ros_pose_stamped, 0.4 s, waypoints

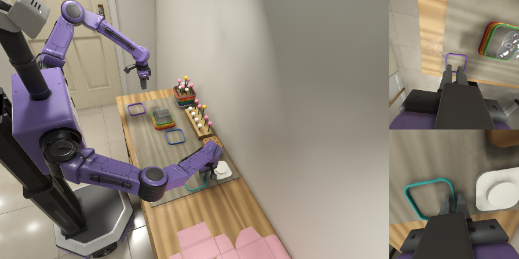R 600 -339 28, -1 0 -100, 100 -8 -1, 18. L 507 273 175, 1 0 -100, -11 -99 0, 14. Base. Camera 184 -753 989, 40 54 -74, 87 -48 12
right_pose: {position: {x: 0.5997, y: -0.3392, z: 0.0282}, orientation: {x: -0.734, y: -0.679, z: 0.002, w: 0.003}}
right_gripper: {position: 0.0181}
left_pose: {position: {x: 0.5072, y: 0.2734, z: 0.1748}, orientation: {x: -0.999, y: 0.054, z: -0.003, w: 0.000}}
left_gripper: {position: 0.0141}
base: {forward: 0.0000, left: 0.0000, turn_left: 0.000}

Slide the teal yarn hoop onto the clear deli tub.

right_pose: {position: {x: 0.6004, y: -0.3389, z: 0.0260}, orientation: {x: -0.734, y: -0.679, z: 0.000, w: 0.000}}
left_pose: {position: {x: 0.4815, y: 0.3997, z: 0.1903}, orientation: {x: -0.999, y: 0.055, z: -0.001, w: 0.001}}
